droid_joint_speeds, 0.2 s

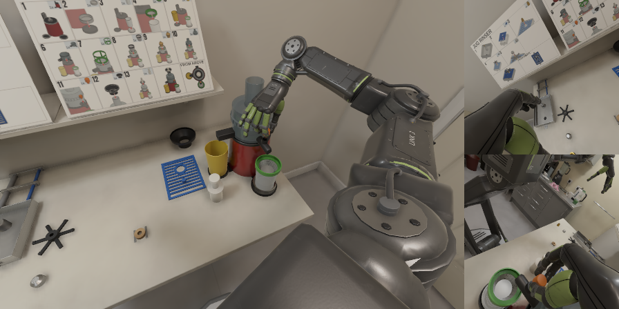R joints 73 80 -63 83 129 -103 -84, 362 -427 245, -8 8 -99, -9 99 8, 10, tips 21 36 124, 23 62 124, 2 60 122, -13 115 118, -34 118 91. L joints 124 54 -83 118 91 -95 64, 414 193 423, 0 0 -100, -100 1 0, 96, tips 15 12 123, 21 -106 124, 4 -106 125, -13 -107 122, -28 -104 102. Torso joints 415. Base. Head -40 46. Camera 84 -53 606, 53 -45 -72, -64 -77 0

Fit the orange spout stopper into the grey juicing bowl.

[-0.04, 0.01, -0.02, 0.02, 0.00, 0.05, -0.03, 1.00, 0.000, 0.000, 0.000, 0.000, 0.000, 0.000, 0.000, 0.000, 0.000, 0.000, 0.000, 0.000, 0.000, 0.000, 0.000, 0.00, 0.00, 0.00, 0.00, 0.00, 0.00, 0.00, 0.00, 0.000, 0.000, 0.000, 0.000, 0.000, 0.000, 0.000, 0.000, 0.000, 0.000, 0.000, 0.000, 0.000, 0.000, 0.000, 0.000, 0.000, 0.000, 0.00, 0.00, 0.00]
